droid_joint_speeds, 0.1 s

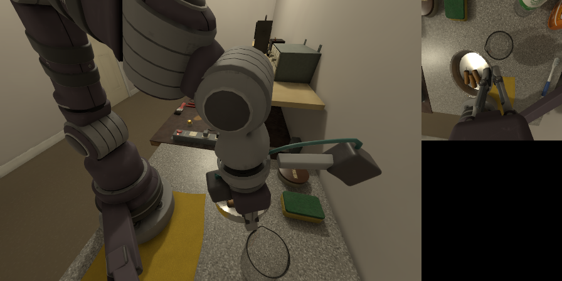R joints 57 9 -9 111 -17 51 -27, 146 -213 179, 20 -7 -98, -42 -91 -2, 3. Camera 46 -268 398, 42 66 -63, 84 -54 0

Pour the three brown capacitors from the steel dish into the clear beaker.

[-0.35, 0.15, -0.07, -0.27, 1.01, -0.10, -0.17, 1.00]
